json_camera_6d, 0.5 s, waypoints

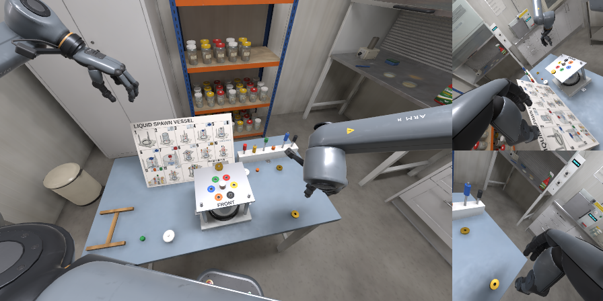R 286 126 505, 0 68 73, 91 -31 29, 44, tips 17 16 124, 26 77 125, 6 77 124, -13 40 66. L -330 -170 501, 0 67 74, -99 12 -10, 40, tips 16 -18 123, 26 -75 125, 6 -75 125, -13 -40 67. Base. Head 10 48. Camera 671, 0 -67 -74
{"right": {"position": [0.286, 0.126, 0.505], "rotation": [-0.424, -0.663, 0.617, 0.906, -0.312, 0.287], "gripper": 0.044, "thumb": [0.017, 0.016, 0.124], "index": [0.026, 0.077, 0.125], "middle": [0.006, 0.077, 0.124], "ring": [-0.013, 0.040, 0.066]}, "left": {"position": [-0.330, -0.170, 0.501], "rotation": [0.159, 0.733, -0.661, -0.987, 0.120, -0.105], "gripper": 0.040, "thumb": [0.016, -0.018, 0.123], "index": [0.026, -0.075, 0.125], "middle": [0.006, -0.075, 0.125], "ring": [-0.013, -0.040, 0.067]}, "base": [0.000, 0.000, 0.000], "head": [0.179, 0.839]}

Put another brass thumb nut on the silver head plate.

{"right": {"position": [0.284, 0.227, 0.615], "rotation": [-0.196, -0.723, 0.662, 0.981, -0.142, 0.135], "gripper": 0.045, "thumb": [0.017, 0.016, 0.124], "index": [0.026, 0.077, 0.125], "middle": [0.006, 0.077, 0.124], "ring": [-0.013, 0.040, 0.066]}, "left": {"position": [-0.330, -0.169, 0.501], "rotation": [0.159, 0.732, -0.662, -0.987, 0.121, -0.104], "gripper": 0.040, "thumb": [0.017, -0.018, 0.123], "index": [0.026, -0.075, 0.125], "middle": [0.006, -0.075, 0.125], "ring": [-0.013, -0.040, 0.067]}, "base": [0.000, 0.000, 0.000], "head": [0.179, 0.839]}
